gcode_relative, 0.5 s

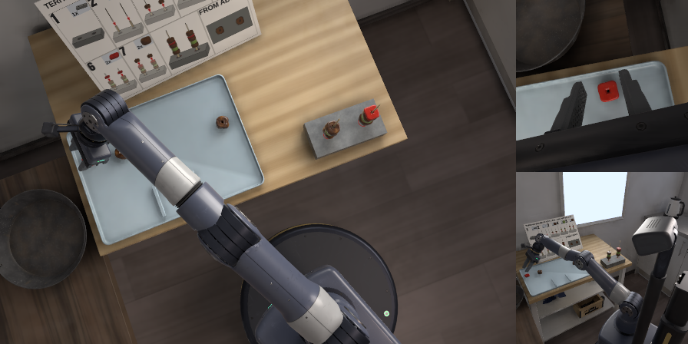R 757 181 889, 16 59 -79, 97 -25 0, 42. Base. Camera 360 -41 1869, 10 -7 -99, -66 -75 -1

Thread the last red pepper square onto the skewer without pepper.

G91 G1 X0.7 Y0.8 Z-38.6
